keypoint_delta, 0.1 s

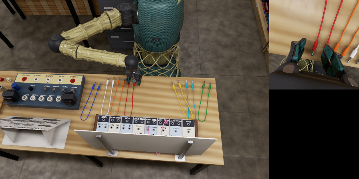R -93 1273 735, 1 100 2, -98 0 18, 59. Base. Camera 2160, -6 88 46, 100 7 0

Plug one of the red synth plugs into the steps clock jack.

R498502496469501506532500494
